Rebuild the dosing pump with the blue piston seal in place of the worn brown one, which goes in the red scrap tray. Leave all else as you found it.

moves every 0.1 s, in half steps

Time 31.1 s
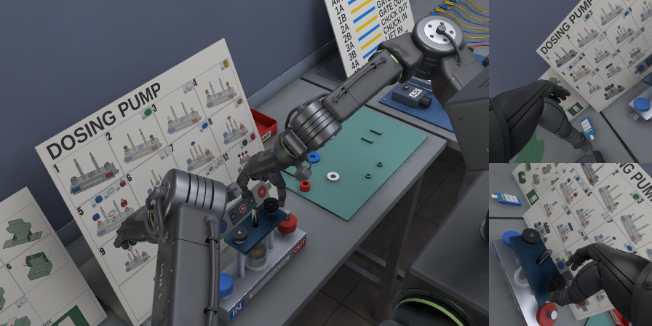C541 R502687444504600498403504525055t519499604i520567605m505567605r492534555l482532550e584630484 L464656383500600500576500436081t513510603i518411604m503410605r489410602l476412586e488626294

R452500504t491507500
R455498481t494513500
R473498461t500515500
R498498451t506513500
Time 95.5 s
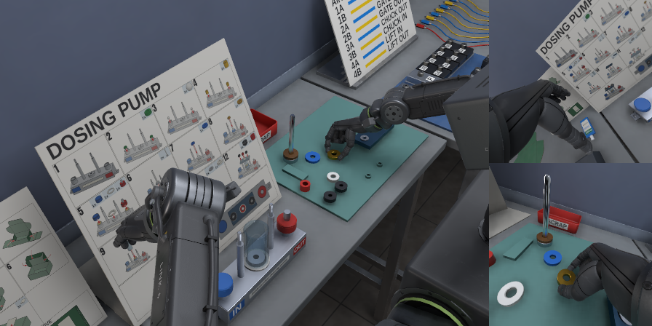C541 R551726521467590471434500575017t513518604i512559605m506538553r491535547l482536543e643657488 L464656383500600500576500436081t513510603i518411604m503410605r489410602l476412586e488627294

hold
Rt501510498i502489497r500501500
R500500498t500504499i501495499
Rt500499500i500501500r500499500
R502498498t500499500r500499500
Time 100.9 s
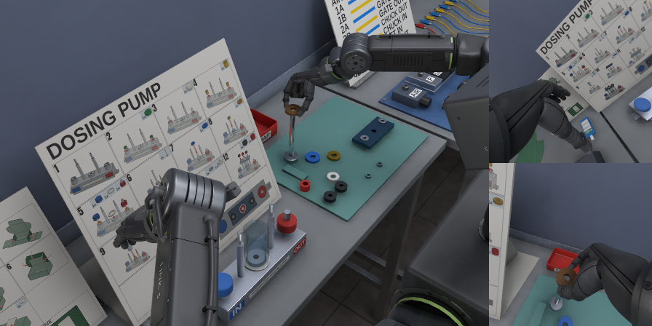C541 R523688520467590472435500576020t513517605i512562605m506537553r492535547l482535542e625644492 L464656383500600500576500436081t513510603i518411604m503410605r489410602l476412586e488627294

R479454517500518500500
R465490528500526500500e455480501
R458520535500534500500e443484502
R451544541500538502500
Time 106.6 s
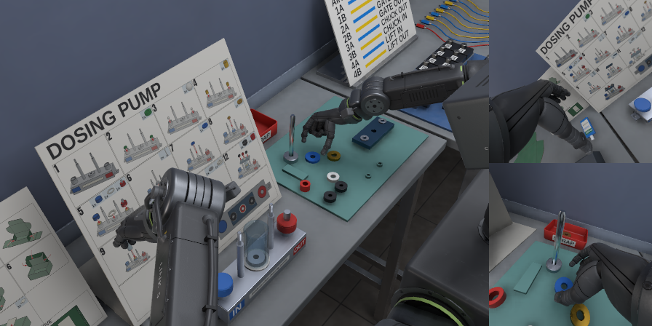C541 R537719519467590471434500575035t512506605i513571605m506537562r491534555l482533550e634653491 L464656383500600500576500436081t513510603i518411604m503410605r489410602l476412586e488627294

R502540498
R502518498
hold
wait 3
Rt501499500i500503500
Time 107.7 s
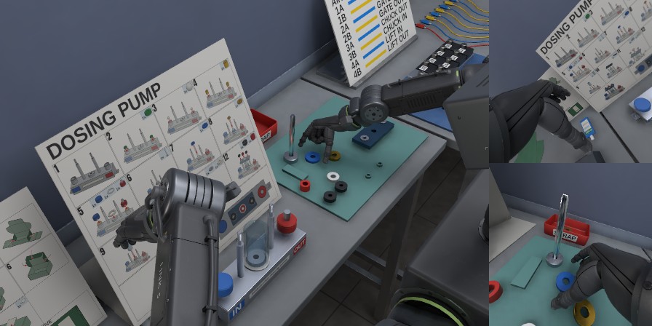C541 R537723519467590471434500575054t513495605i513585605m506537562r491534555l482533550e632655492 L464656383500600500576500436081t513510603i518411604m503410605r489410602l476412586e488627294

Ri500504499
hold
hold
R500502498t500507501i500498501
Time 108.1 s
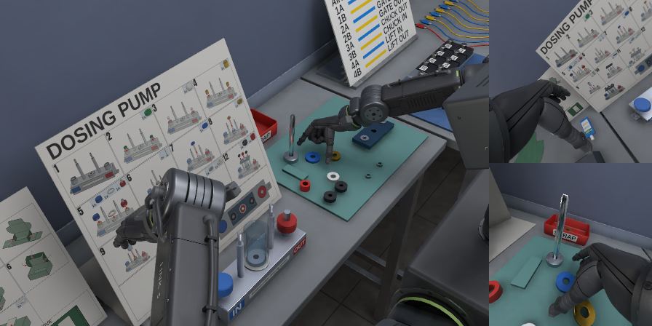C541 R537723519467590471434500575060t512490603i513588604m506537562r491534555l482533550e632655492 L464656383500600500576500436081t513510603i518411604m503410605r489410602l476412586e488627294

R500504498t500510499i500493501
R500506498t500514493i500488495
R502506498t500513487i500488492
R502504498t500509489i500489488
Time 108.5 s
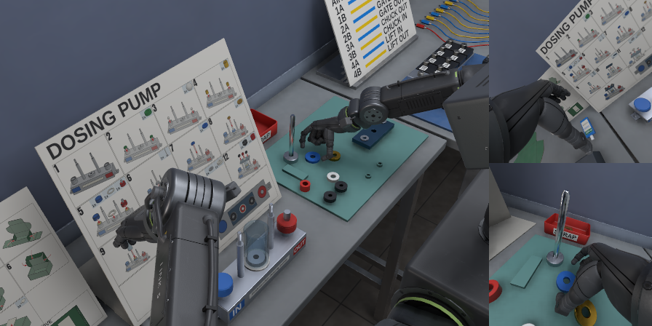C541 R537724519467590471434500575037t512506596i513574599m506537562r491534555l482533550e632655492 L464656383500600500576500436081t513510603i518411604m503410605r489410602l476412586e488627294

R502504498t501510499i501489498m500500499r500500499l500500499
R500504498t501500498i500500498m500500501r500500501l501500500
R500506498t500503498i500498499r500499500
R500506498t501515494i502485493m500500499r500500499l501500499
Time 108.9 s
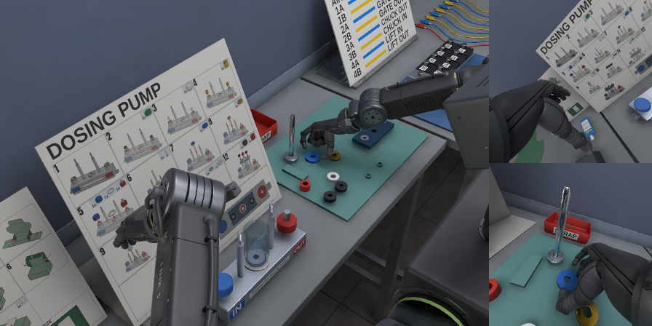C541 R537725519467590471434500575029t513511592i513569595m506537563r491534555l482533550e631655492 L464656383500600500576500436081t513510603i518411604m503410605r489410602l476412586e488627294

R502506498t502528491i504471487m500500497r500500497l500500498
R502506498t500498499i500501497m500499500r500500501l500499500
R502506498t499487501i498514501m500500501r500500501l500500501
R500506498t499480503i497521504
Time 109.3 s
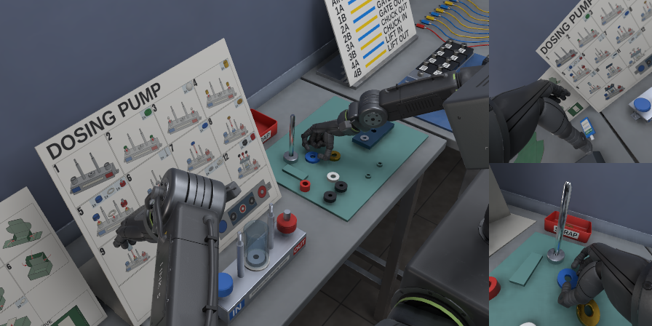C541 R537726519467590471434500575022t513515591i513564591m506537562r492534555l482533550e631656492 L464656383500600500576500436081t513510603i518411604m503410605r489410602l476412586e488627294

R500506498i499510501
R500506498
R500508498
R502512498
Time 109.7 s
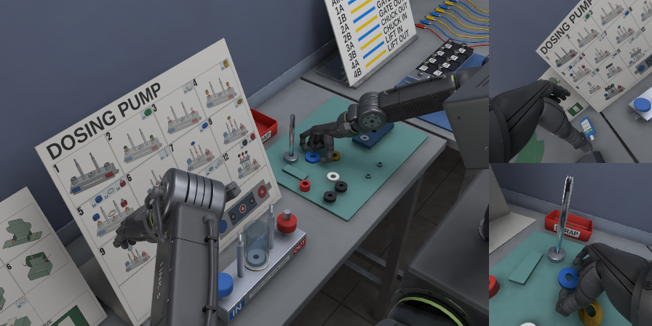C541 R536728519467590471434500575032t513509591i513570592m506537562r492534555l482533550e630656492 L464656383500600500576500436081t513510603i518411604m503410605r489410602l476412586e488627294

R502514498
R502512498
hold
hold
hold
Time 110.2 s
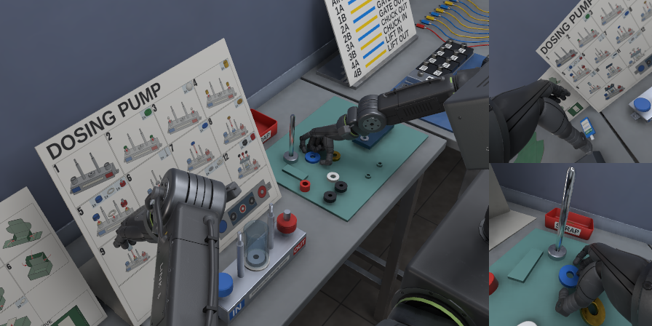C541 R536730519467590471434500575032t513509591i513570592m506537562r492534555l482533550e630657492 L464656383500600500576500436081t513510603i518411604m503410605r489410602l476412586e488627294

Rt500502499i500497499
Rt500505499i500495499
Ri500495500
Rt500506500i501495501
Ri501495500
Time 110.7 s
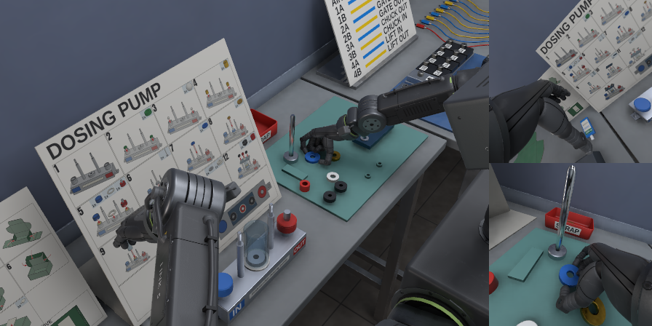C541 R536730519467590471434500575025t514514590i513565591m506537562r492534555l482533550e630657492 L464656383500600500576500436081t513510603i518411604m503410605r489410602l476412586e488627294

hold
Rt500498500i500499500
Rt499502499i500496499
Rt500506499i501492498m500500497r500500498l500500498
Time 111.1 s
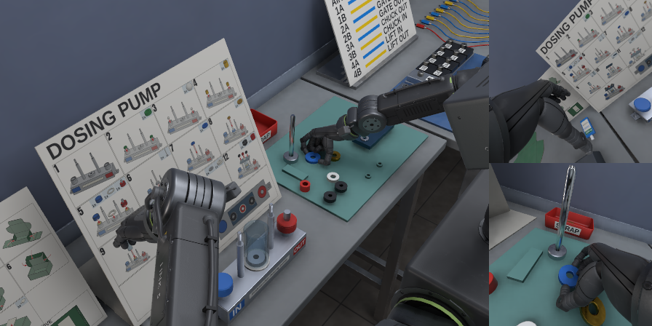C541 R536730519467590471434500575022t514515590i514562591m506537562r492534555l482533550e630657492 L464656383500600500576500436081t513510603i518411604m503410605r489410602l476412586e488627294

Rt500510498i501490497
Rt500508499i501493498r500500497l501500498
Rt501507499i501494499m500500497l501500498
R502496500t500505499i500496499r500500498
R502482500m500500497r500500498l500500498
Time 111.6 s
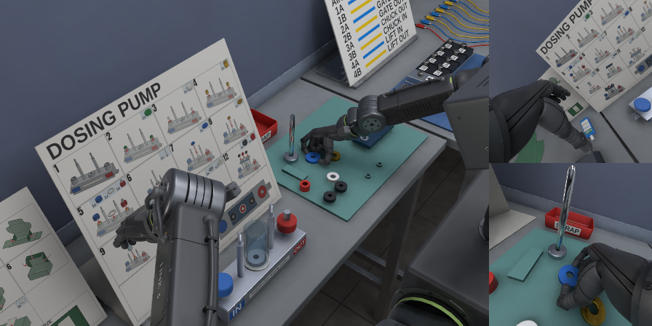C541 R536730519467590471434500575021t514516591i514561591m506537558r492534552l482533547e630657492 L464656383500600500576500436081t513510603i518411604m503410605r489410602l476412586e488627294

R500462500i501495499m500500497r500500498l500500498
R498430498r500500498
R493404497
R489382498m500500498r500501498l500501498
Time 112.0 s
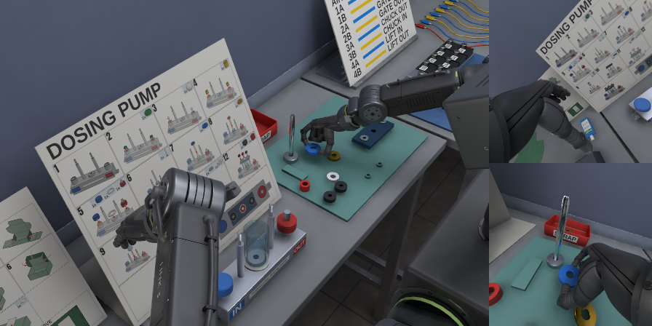C541 R536720519467590471434500575021t513516590i514562592m506537555r492533550l482533545e633655492 L464656383500600500576500436081t513510603i518411604m503410605r489410602l476412586e488627294

R485374499i501493498m500501498
R481370498i500494498e500466498
R479372498t501505499i501493498r500501499l500501499e492464500
R475384497t501504499i501494498e482464502
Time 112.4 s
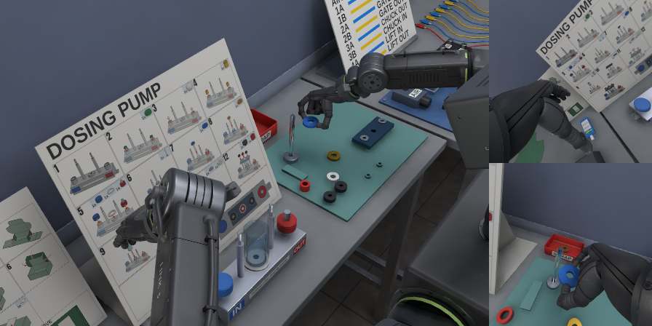C541 R533699519467590471434500575021t513516590i514562592m506538553r492534548l482534543e634649491 L464656383500600500576500436081t513510603i518411604m503410605r489410602l476412586e488627294

R469404496e470468504
R454442493r500501499e453474508
R443482494e446478507
R454518493e453494508
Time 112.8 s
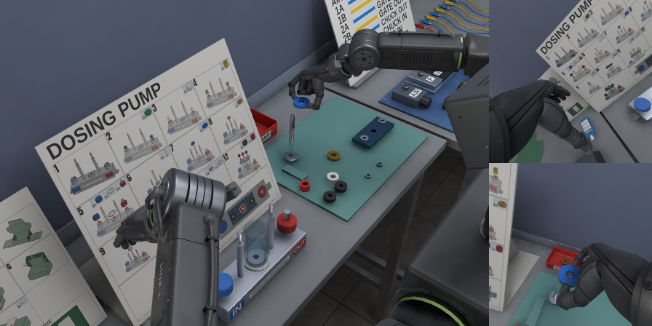C541 R526687519467590471434500575021t514516591i514562592m506538553r492536547l482535543e628644492 L464656383500600500577500436081t513510603i518411604m503410605r489410602l476412586e488627294

R472534496
R493530497
hold
hold
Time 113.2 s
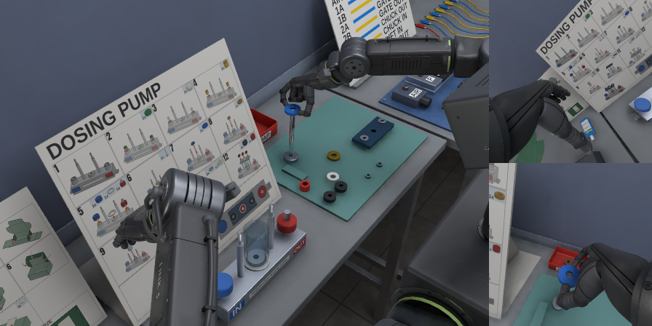C541 R522692519467590471434500575021t514516591i514562592m506538553r492536547l482535543e625645493 L464656383500600500576500436081t513510603i518411604m503410605r489410602l476412586e488627294

hold
hold
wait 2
R502504500
R502510502
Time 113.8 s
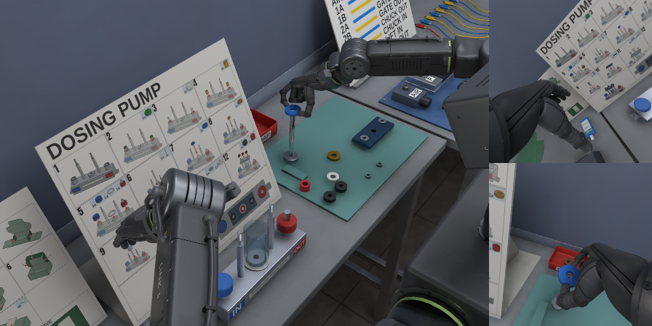C541 R522692519467590471434500575021t514516591i514562592m506538553r492536547l482535543e625645493 L464656383500600500576500436081t513510603i518411604m503410605r489410602l476412586e488627294

R502518502
R502526500
R502538500
R503554497
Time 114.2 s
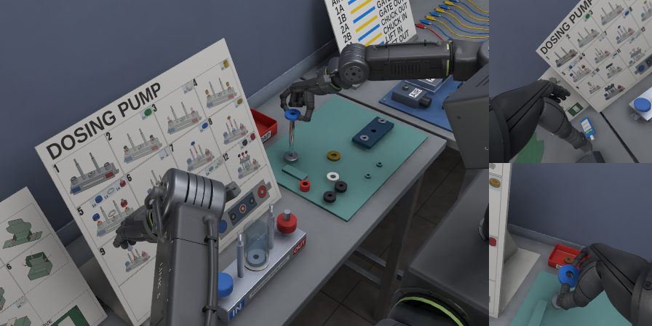C541 R522697519467590471434500575021t514516591i514562592m506538553r492536547l482535543e624647493 L464656383500600500576500436081t513510603i518411604m503410605r489410602l476412586e488627294

R502568500
R502580500e486518503
R502586500
R502588498
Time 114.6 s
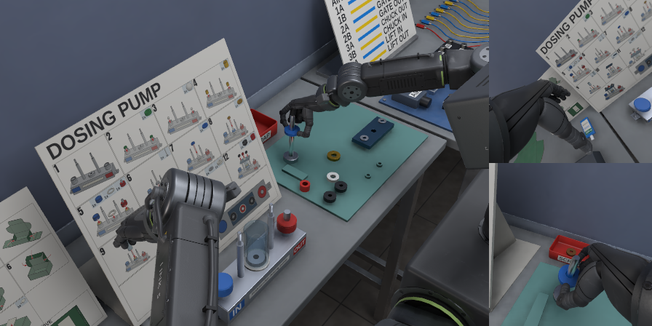C541 R522709519467590471434500575021t514516591i514562592m506538553r492536547l482535543e622650494 L464656383500600500576500436081t513510603i518411604m503410605r489410602l476412586e488627294

R503584497
R502574498
R502558500
R502540498
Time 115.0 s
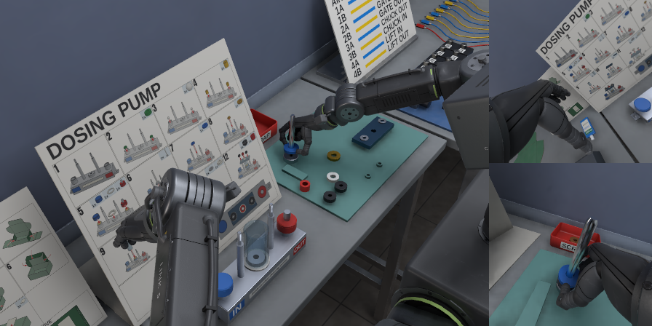C541 R523723519467590471434500575021t514516591i514562592m506538553r492536547l482535543e619655494 L464656383500600500576500436081t513510603i518411604m503410605r489410602l476412586e488627294

R502522500
hold
hold
hold
R502500498t499503499i500496499
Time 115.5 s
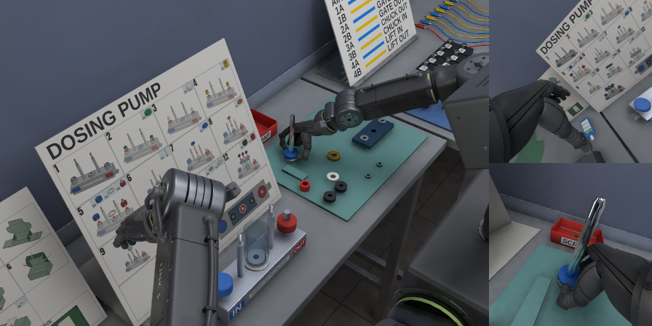C541 R523726519467590471434500575021t514516591i514562592m506538553r492536547l482535543e618656494 L464656383500600500576500436081t513510603i518411604m503410605r489410602l476412586e488627294

Rt500501500i500499500
Rt500499500i500501500
R502498498t500498500i500501500
R502484498t500497500i500501500
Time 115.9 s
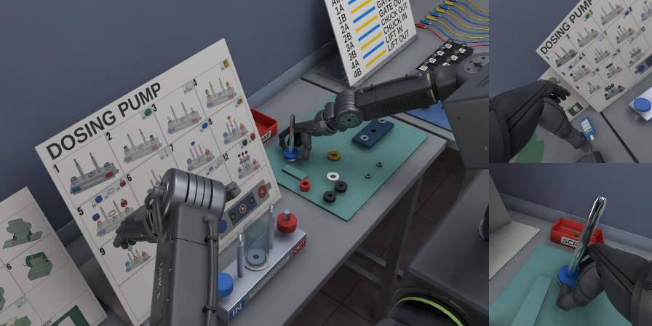C541 R523726519467590471434500575024t514515591i514564592m506538553r492536547l482535543e618656494 L464656383500600500576500436081t513510603i518411604m503410605r489410602l476412586e488627294

R506468499t499497500i500502500
R524454499t499495500i499506499m500500501r500499501l500500501
R549452502t498496500m500499504r500498503l500500502
R582472503t499497500m500500505r500499505l500499503e575492488
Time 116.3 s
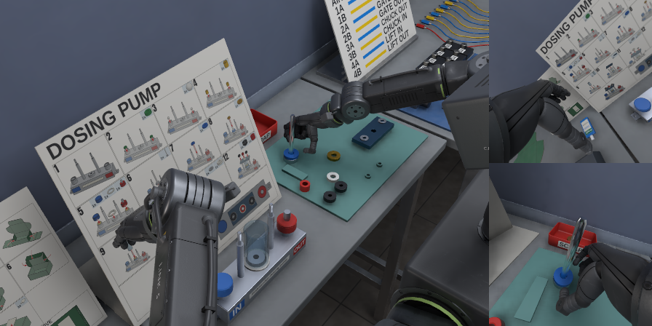C541 R527719519467590471434500575031t513510591i513569591m506537555r492534549l482535544e623655494 L463656383500600500576500436081t513510603i518411604m503410605r489410602l476412586e488627294

R603496505t500499500i500501500m500500505r500499504l501498505e590498479
R611514503m500500505l500499503
R605522502r500500502
R580526501m500499503r500500502l500500501
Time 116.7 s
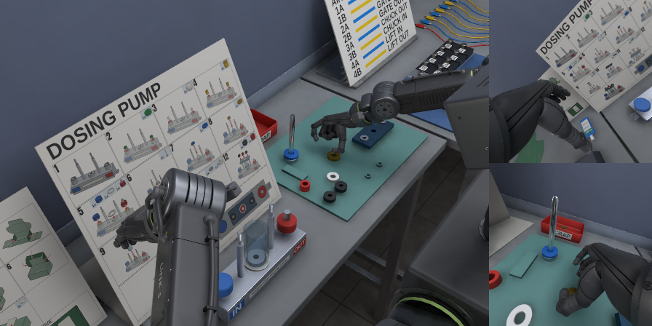C541 R545721520467590471434500575031t513509591i513569591m506537561r492534553l482534548e639655490 L464656383500600500576500436081t513510603i518411604m503410605r489410602l476412586e488627294

R553528501
R527522500r500500502l501499502
Rl500500501
Rl500500501
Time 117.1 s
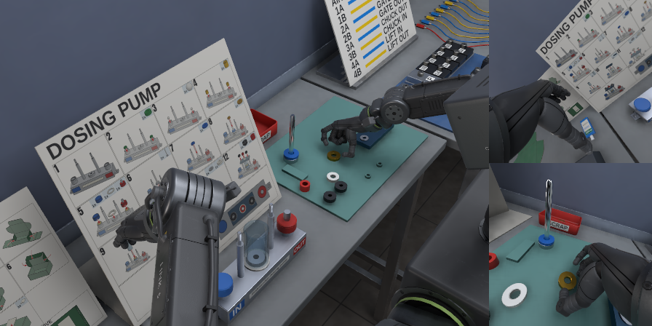C541 R550725520467590471434500575031t513509591i513569591m506537562r492534555l482533549e643657488 L464656383500600500576500436081t513510603i518411604m503410605r489410602l476412586e488627294

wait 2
R500506498t500502500i500498500
R500514498t500510499i501491498m500500499r500500499l501500499
R500520498t500504500i500497500m500500501r500500501l501500500
R502518498t500499500i500501501
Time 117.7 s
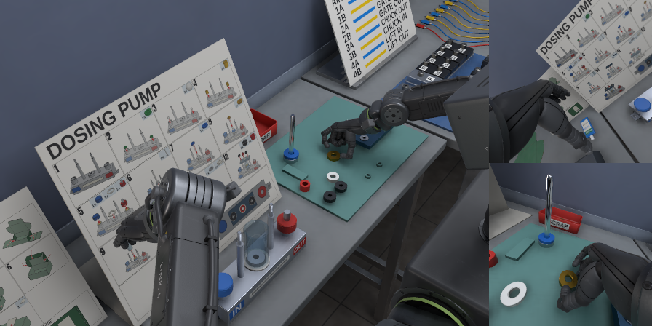C541 R550727520467590471434500575022t513515590i514563590m506537561r492534555l482533549e643657488 L464656383500600500576500436081t513510603i518411604m503410605r489410602l476412586e488627294

R502516498t500496500i499504501l500500501
R502514498
hold
hold
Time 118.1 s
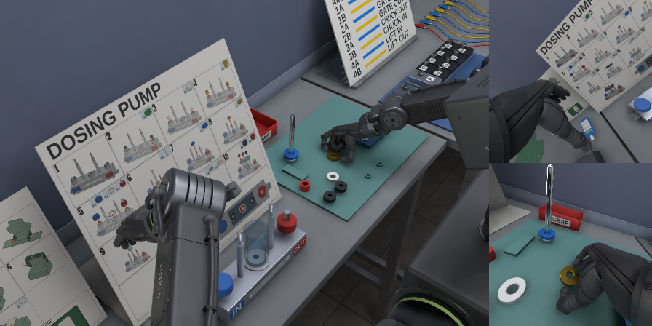C541 R550729520467590471434500575028t513511591i513567591m506537563r492534556l482533550e642658489 L464656383500600500576500436081t513510603i518411604m503410605r489410602l476412586e488627294

hold
hold
Rt500503500i500497500
Rt501505500i501495500
hold
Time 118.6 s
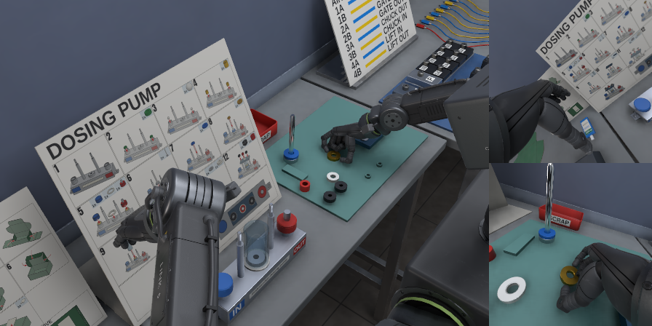C541 R550730520467590471434500575023t513514591i513564591m506537563r492534556l482533550e642658489 L464656383500600500576500436081t513510603i518411604m503410605r489410602l476412586e488627294

Ri501495500
Rt500502500i500495500
Ri500495500
Rt500501500i500498500
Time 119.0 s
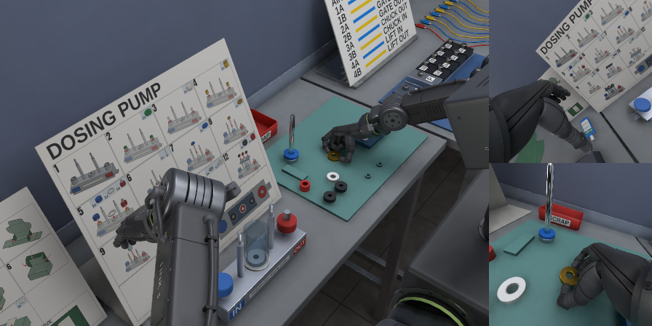C541 R550730520467590471434500575019t514516591i514560592m506537563r492534556l482533550e642658489 L464656383500600500576500436081t513510603i518411604m503410605r489410602l476412586e488627294

Ri500498499r500500499
Rt500506498i501493497m500500498r500500498l500500498
Rt501511497i502488495m500500497r500500497
Rt501512496i502488495
Rt501514496i502486495m500500497r500500498l501500498
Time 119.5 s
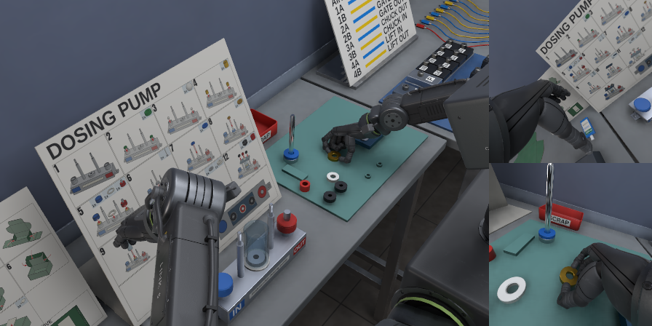C541 R550730520467590471434500575017t514518590i514558591m506537560r492534553l482533548e642658489 L464656383500600500576500436081t513510603i518411604m503410605r489410602l476412586e488627294

R500496498m500500497r500500498
R500484498r500500498l501500498
R500468498m500500497r500500498l500500498
R496440499
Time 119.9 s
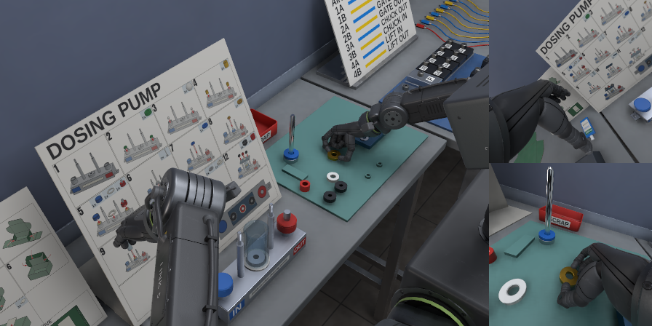C541 R550728520467590471434500575017t514518591i514558592m506537557r492534551l483533546e642657488 L464656383500600500576500436081t513510603i518411604m503410605r489410602l476412586e488627294

R489414498t501514495m500500497r499500498l500500498
R477396497
R465386497m500500498r500500498l500501498
R456384497e479466507
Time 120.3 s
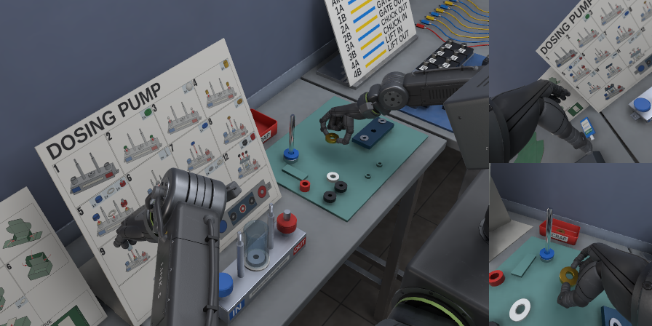C541 R547712520467590471434500575017t514518591i514559592m506537554r492534549l482533544e644655488 L464656383500600500576500436081t513510603i518411604m503410605r489410602l476412586e488627294

R450386496e470462511
R440396496m500501499r500501499l500501499e456460513
R427412493e440464517
R416442491
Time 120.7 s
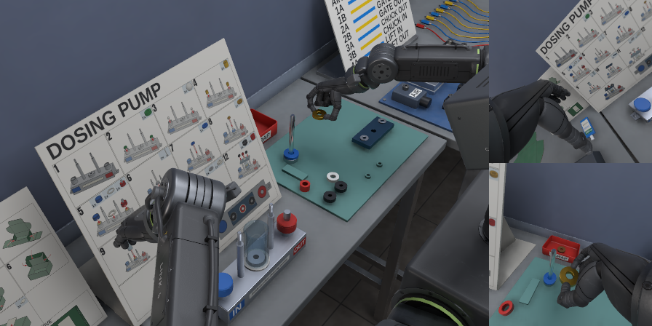C541 R537694520467590471434500575017t514518591i514559592m506537553r492534548l482535543e637649490 L464656383500600500576500436081t513510603i518411604m503410605r489410602l476412586e488627294

R412468490
R428492491r499501499
R451504492
R476508495
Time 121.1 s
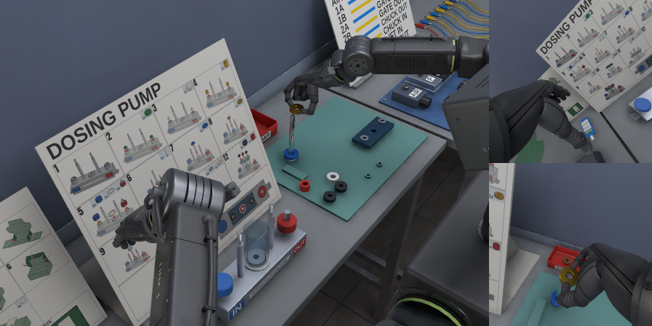C541 R524691519468590471434501575017t514518591i514559592m506538553r492535547l482535543e626645492 L463656383500600500576500436081t513510603i518411604m503410605r489410602l476412586e488627294

hold
R500500498
hold
hold
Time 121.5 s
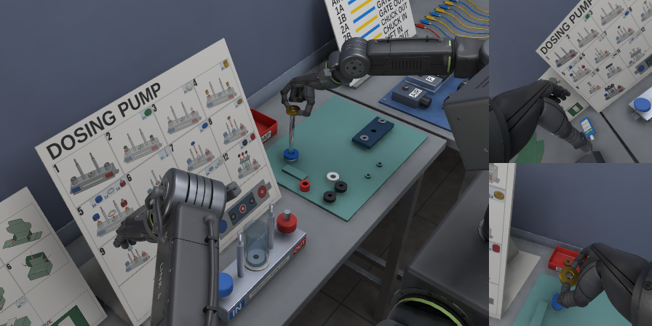C541 R522692519467590471434500575017t514518591i514559592m506538553r491535547l482535543e625645493 L464656383500600500576500436081t513510603i518411604m503410605r489410602l476412586e488627294

R502506500
R502514502
R502524502
R502532502
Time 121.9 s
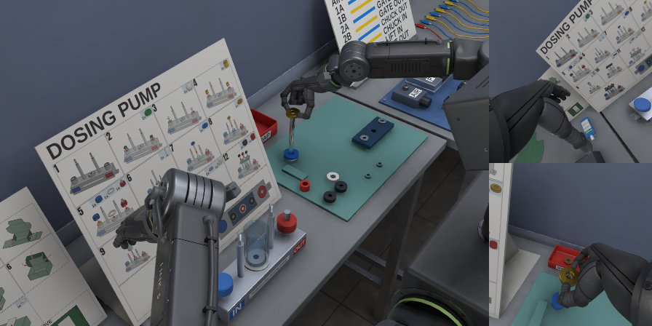C541 R522695519467590471434500575017t514518591i514559592m506538553r491535547l482535543e624646493 L464656383500600500576500436081t513510603i518411604m503410605r489410602l476412586e488627294

R502550500
R502570500
R502586498
R502594500e482524504
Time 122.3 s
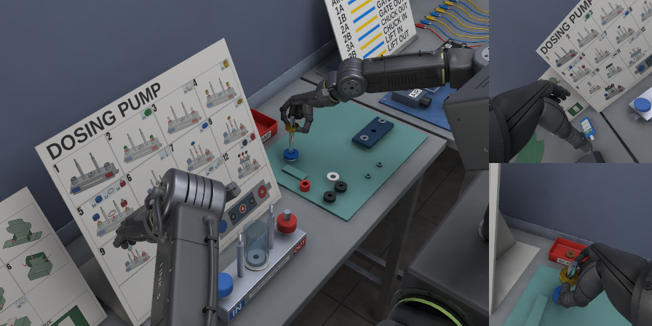C541 R522705519467590471434500575017t514518591i514559592m506538553r491535547l482535543e623650493 L464656383500600500576500436081t513510603i518411604m503410605r489410602l476412586e488627294

R502594498
R502588498
R502570498
R504550499
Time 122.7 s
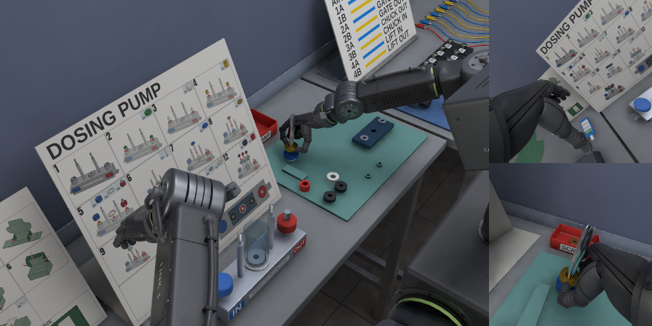C541 R522721519467590471434500575017t514518591i514559592m506538553r491535547l482535543e620654494 L464656383500600500576500436081t513510603i518411604m503410605r489410602l476412586e488627294

R504526499
hold
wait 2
R502500498t500510496i502489495r500501500
Rt500504499i501496499r500501500
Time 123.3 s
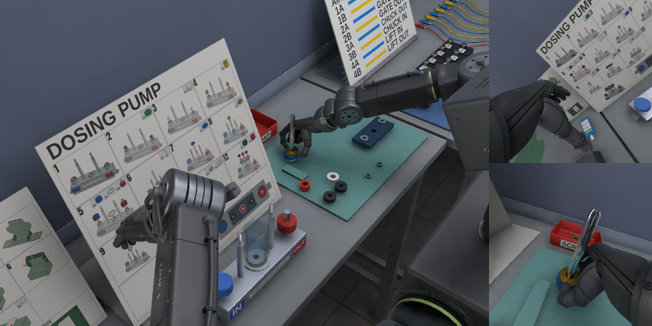C541 R522724519467590471434500575017t514518591i514559592m506538553r491535547l482535543e619656494 L464656383500600500576500436081t513510603i518411604m503410605r489410602l476412586e488627294

R502502498t500499500i500501500r500499500
R502498500t500498500r500499500
R500484500t500497500i500502500
R500464500t500497500i500502500
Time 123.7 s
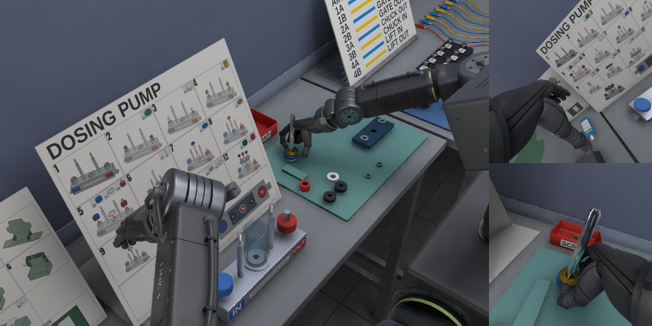C541 R522723519467590471434500575020t514516591i514560592m506538553r491535547l482535543e619656494 L464656383500600500576500436081t513510603i518411604m503410605r489410602l476412586e488627294

R502434498t499495500i499506500m500500501r500500501l500500501
R502406498t499491503i499511502m500499505e520462496
R502386498502500498500t499493502m500498506r500499505l500498504
R501376496505500495500m500499506r500499504l500499503
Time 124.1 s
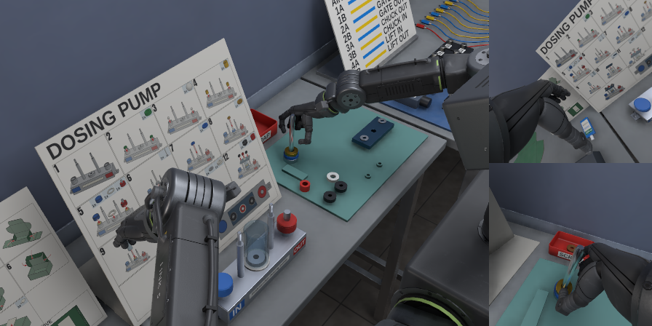C541 R522710520467590471434500575032t513508593i513570594m506537557r491535549l482534544e622651494 L464656383500600500576500436081t513510603i518411604m503410605r489410602l476412586e488627294

R501384496514500487500m500500505l501498505
R501402494522500479500r500500504
R500430492529500473500l501499503
R498454492533500471500m500500501
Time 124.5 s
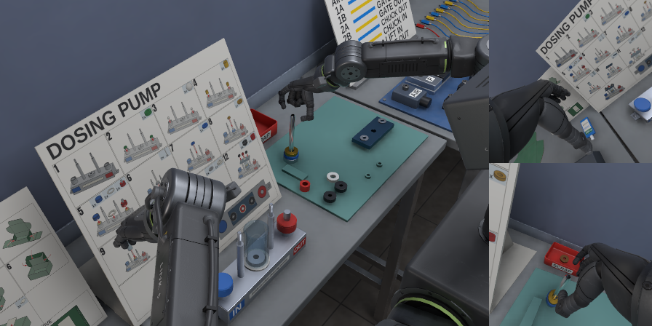C541 R523693519477595481434499575034t513507593i513572594m506536561r492534554l482532549e622643493 L464656383500600500576500436081t513510603i518411604m503410605r489410602l476412586e488627294

R498472492532500469500r500500502e462460496
R499480494531502471500r500500501e460460494
R501494496524502477500e466470495
R501506496517500484500
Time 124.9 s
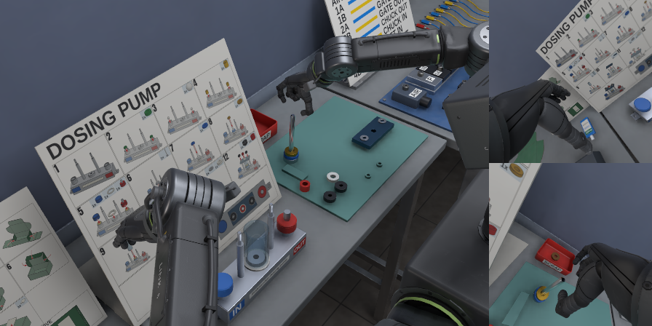C541 R523689519493600499434497575034t513507593i513572594m506536562r492534555l482532550e616637492 L463656383500600500577500436081t513510603i518411604m503410605r489410602l476412586e488627294

R502510498510500492500
hold
hold
hold
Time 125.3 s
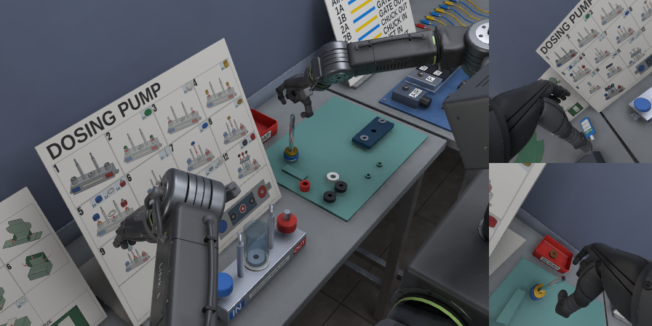C541 R523691519497600503434496575034t513507593i513572594m506536562r492534555l482532550e615636492 L464656383500600500576500436081t513510603i518411604m503410605r489410602l476412586e488627294

R502498498
hold
Ri500501501m500500501
Rt500497505i501505506m499501510
Rt502491510i503511510m498509528
Rt501486510i504514509m499534540
Rt502486506i505509505m500551533
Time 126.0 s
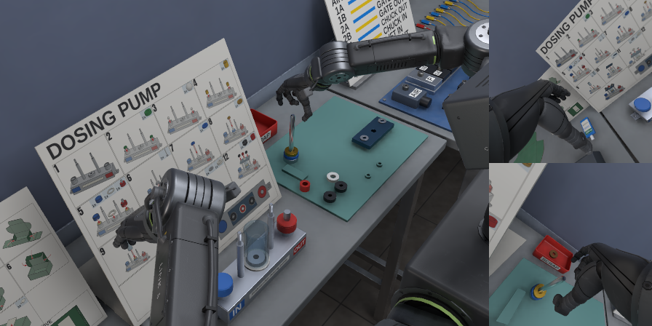C541 R523691519497600503434496575053t514499602i515584604m504544589r492534555l482532550e615636492 L464656383500600500576500436081t513510603i518411604m503410605r489410602l476412586e488627294

Rt499492501i505503501m501541516
Rt499496499i503502499m502526502
hold
hold
